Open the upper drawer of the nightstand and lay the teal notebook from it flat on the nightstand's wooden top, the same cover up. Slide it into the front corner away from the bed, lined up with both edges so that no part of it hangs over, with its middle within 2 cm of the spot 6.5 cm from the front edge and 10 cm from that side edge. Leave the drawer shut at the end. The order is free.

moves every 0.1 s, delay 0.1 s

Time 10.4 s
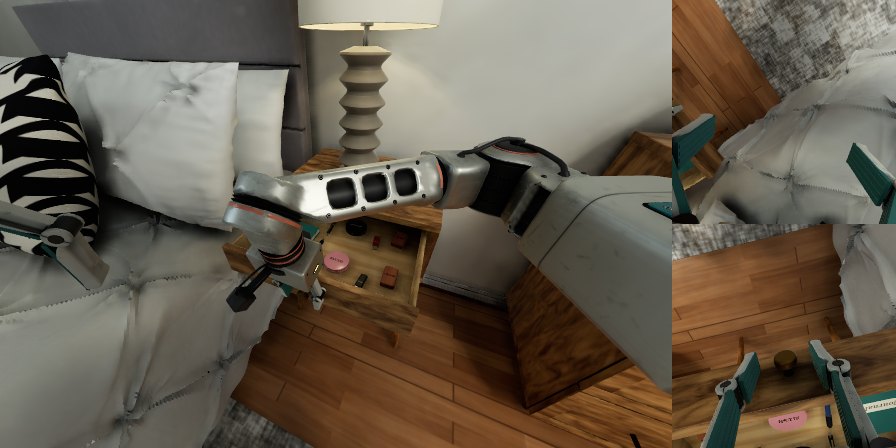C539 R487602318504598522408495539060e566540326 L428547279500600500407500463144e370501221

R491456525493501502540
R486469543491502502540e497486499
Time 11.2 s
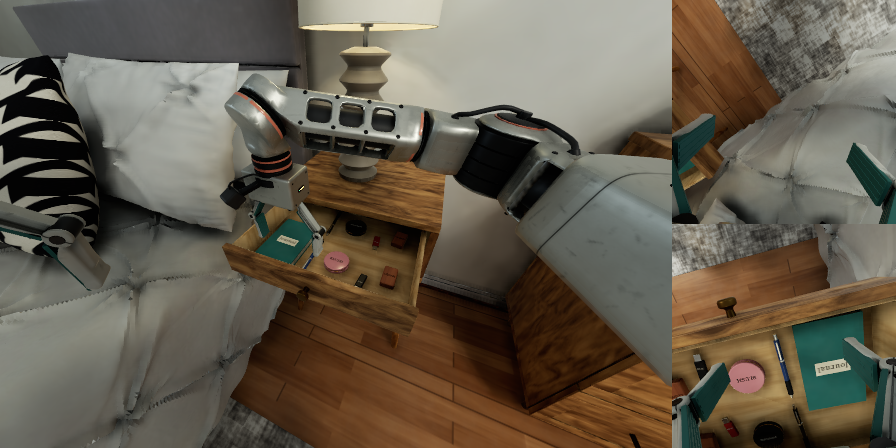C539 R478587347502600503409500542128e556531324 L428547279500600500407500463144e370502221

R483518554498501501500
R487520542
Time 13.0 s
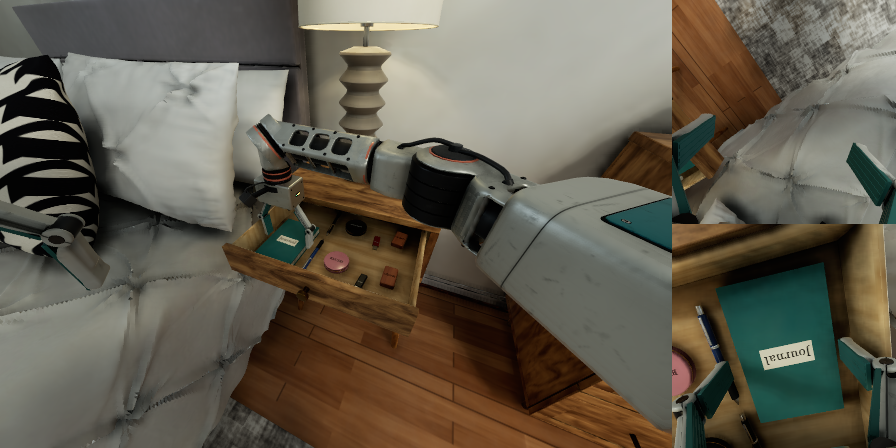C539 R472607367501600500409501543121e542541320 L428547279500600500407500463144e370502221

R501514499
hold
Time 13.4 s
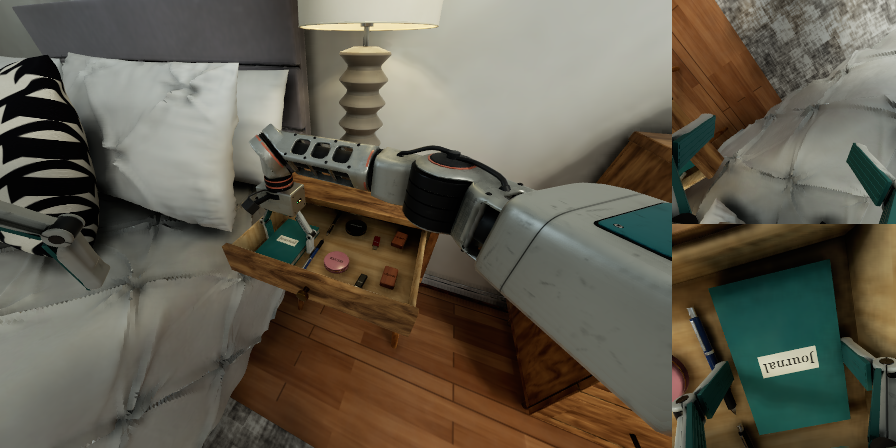C539 R473610367501600500410501543121e543543320 L428547279500600500407500463144e370502221

R500501500500499500500
R500500500500499500483
hold
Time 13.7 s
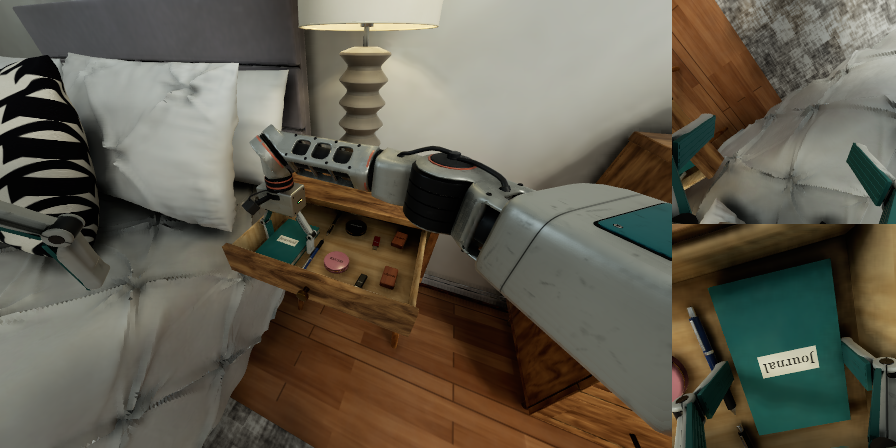C539 R473611367501600500409501542121e543543320 L428547279500600500407500463144e370502221

hold
R500500500
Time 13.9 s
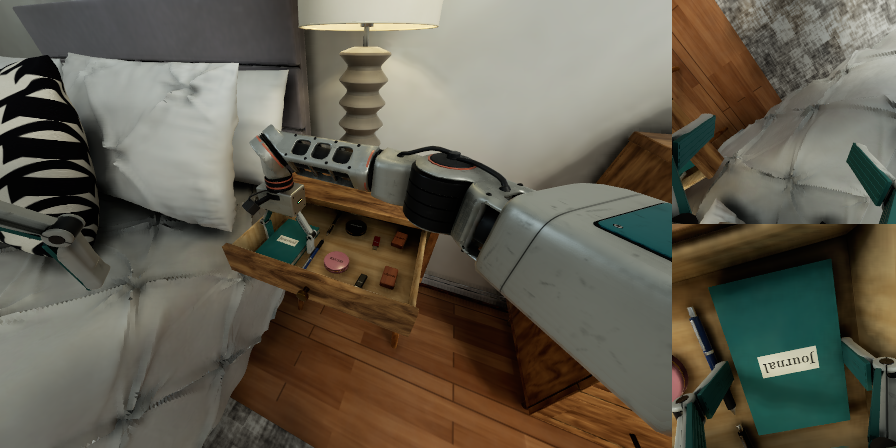C539 R473611367501600500409501542121e543543320 L428547279500600500407500463144e370502221

hold
hold
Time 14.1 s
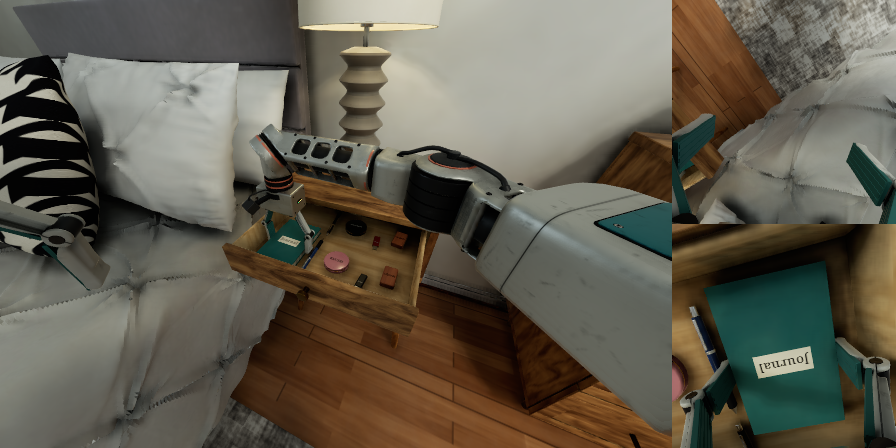C539 R472610367500600500409500542109e543543320 L428547279500600500407500463144e370502221

R500501500500500500492
R500495500
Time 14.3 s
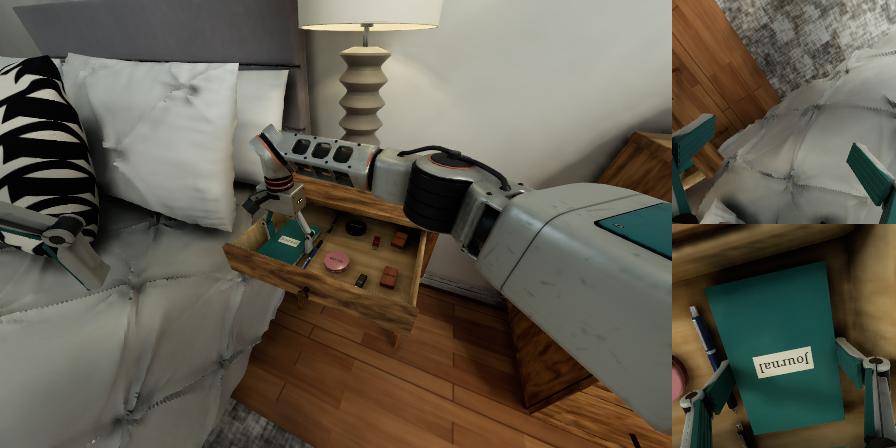C539 R473610367500600500409500542109e543543320 L428547279500600500407500463144e370502221

R500488500
R500475500e502489501
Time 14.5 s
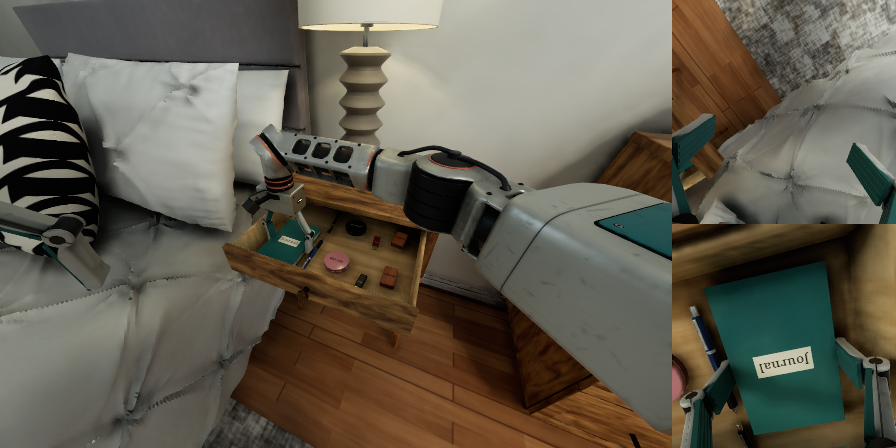C539 R473610367501600500409501542109e543542320 L428547279500600500407500463144e370502221

R501462500
R503451498
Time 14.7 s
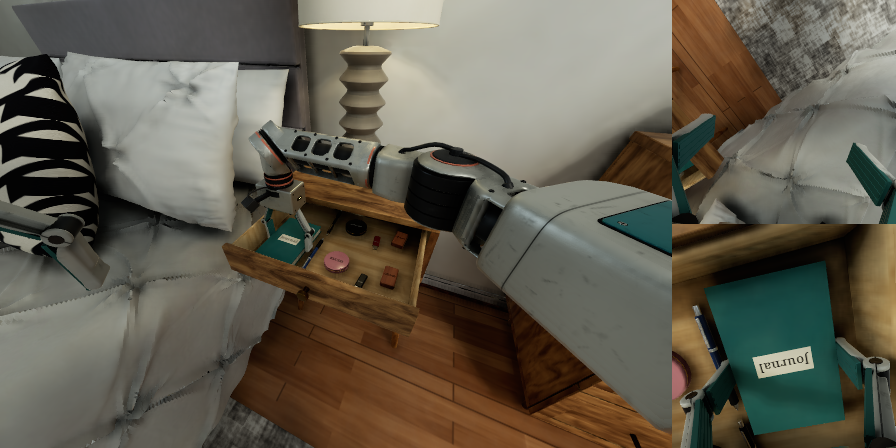C539 R473606367500600500409500542109e543540320 L428547279500600500407500463144e370501221

R504446498
R505446498
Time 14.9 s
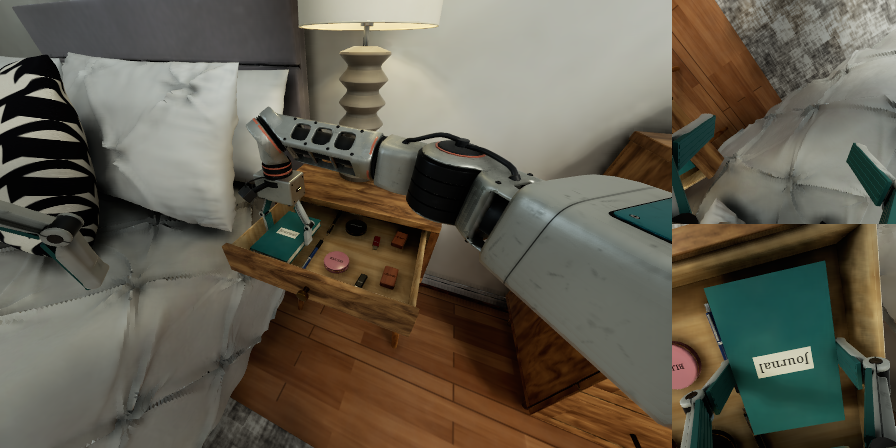C539 R473598366500600500409500542109e544535321 L428547279500600500407500463144e370501221

R505452497
R504463498
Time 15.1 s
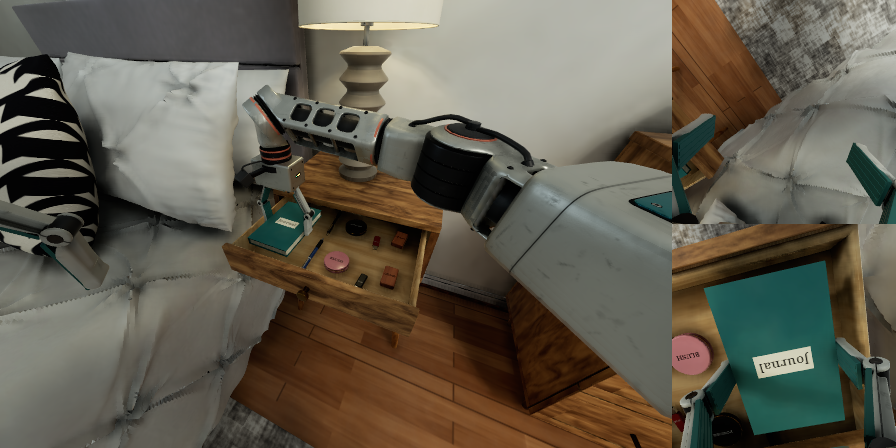C539 R474589366500600500409500542109e545530321 L428547279500600500407500463144e370501221

R503473498
R502483499
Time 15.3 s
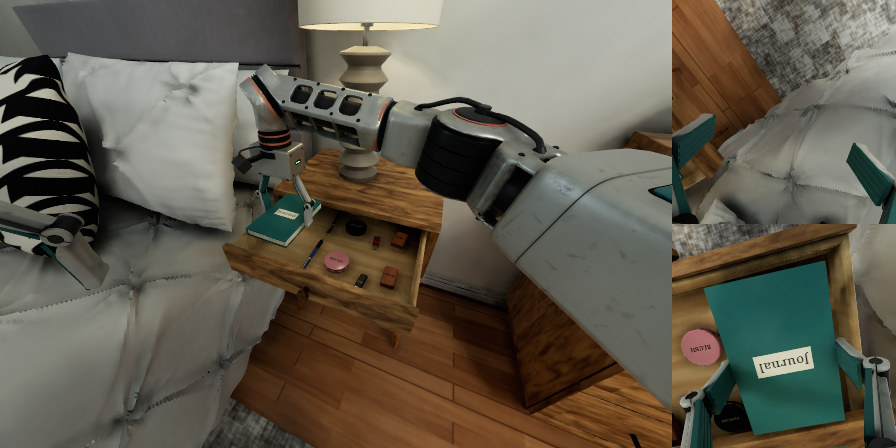C539 R474585366500600500409500542109e545528320 L428547279500600500407500463144e370501221

hold
hold
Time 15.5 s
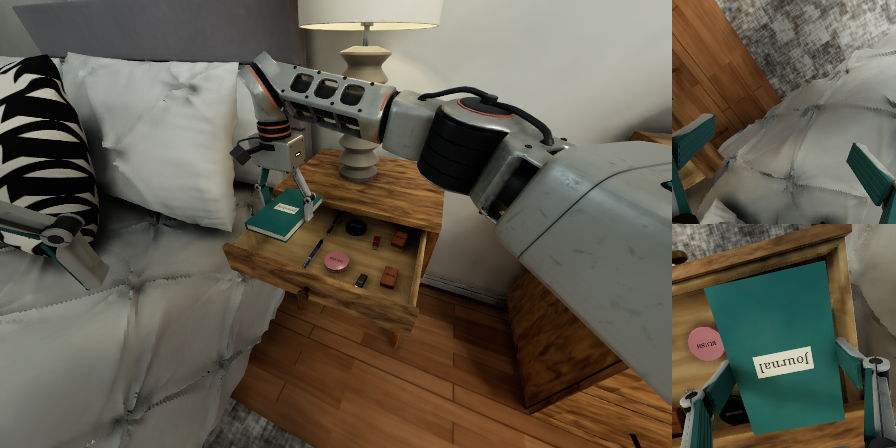C539 R475581366500600500409500542109e545526320 L428547279500600500407500463144e370501221

hold
R504499501500503500500
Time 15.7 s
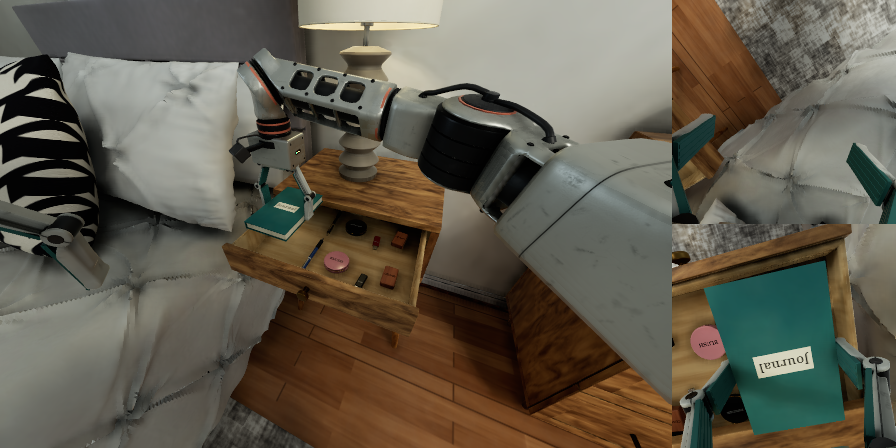C539 R475581366500600500409500542109e545526320 L428547279500600500407500463144e370501221

R510499503500507500500
R519499506500512500500
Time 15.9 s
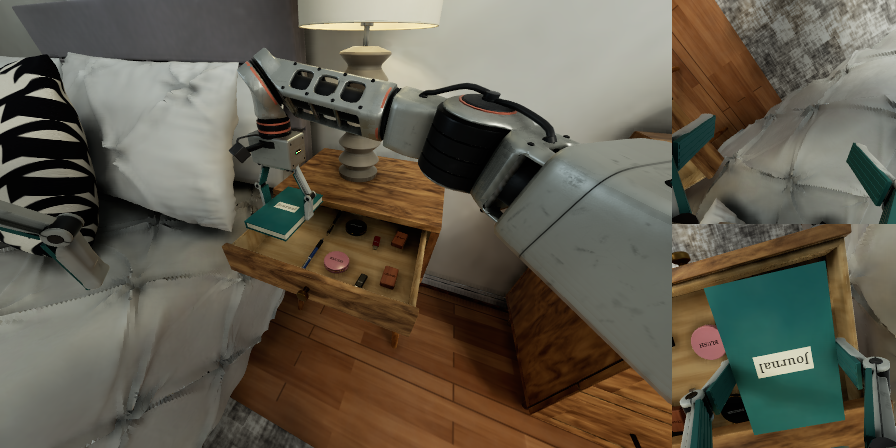C539 R476581366501600500410500544109e546526320 L428547279500600500407500463144e370501221

R526500508500517500500
R533500509499521500500
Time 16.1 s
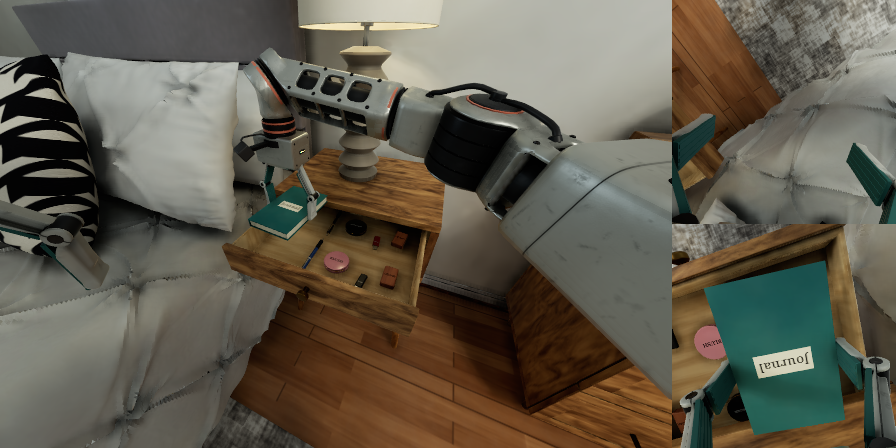C539 R479581367500600500414500551109e550526322 L428547279500600500407500463144e370501221

R537499510499523500500
R539499511499525500500e538507509
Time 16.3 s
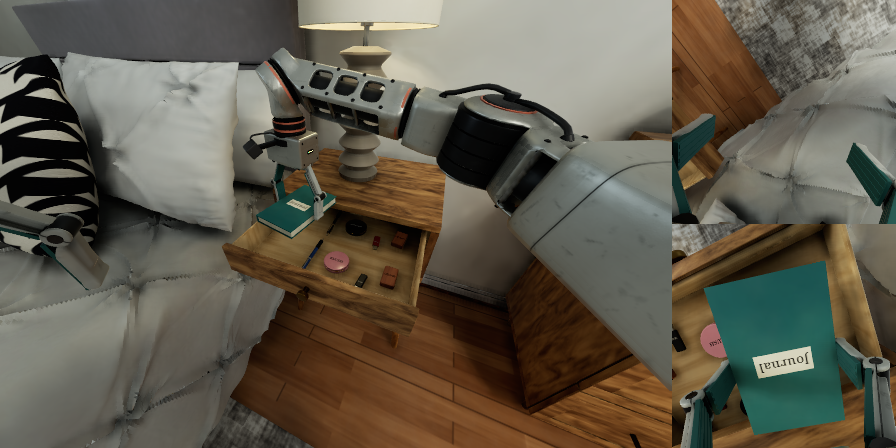C539 R485581368500600500421500562109e556526324 L428547279500600500407500463144e370501221

R540499511500525500500
R540500511500525500500
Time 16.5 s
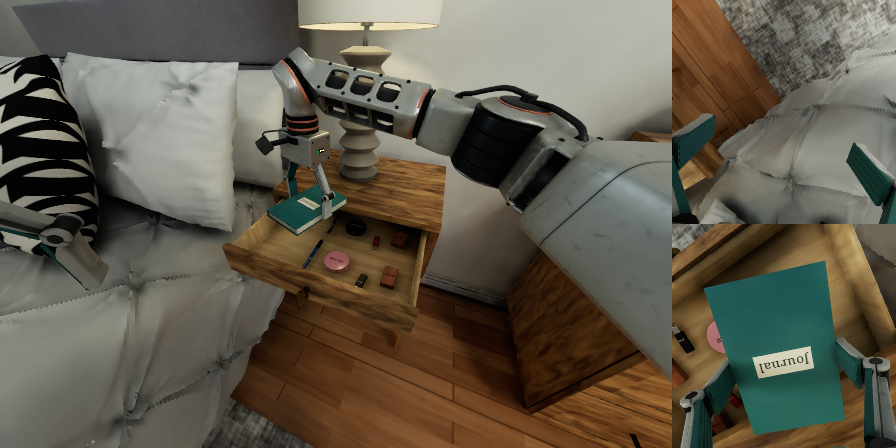C539 R491581370500600500431500572109e562528325 L428547279500600500407500463144e370501221

R540499511500525500500
R540499511499526500500
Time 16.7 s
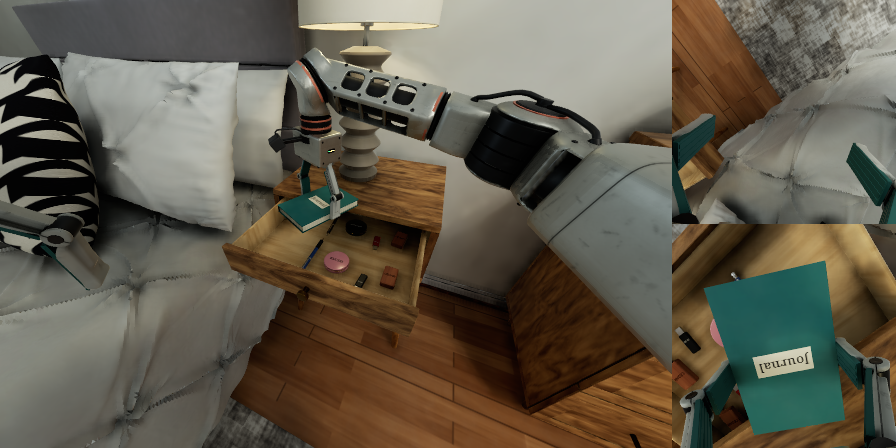C539 R498581372500600500442500581109e568529326 L428547279500600500407500463144e370501221

R540499511499526499500
R540499511499526499500
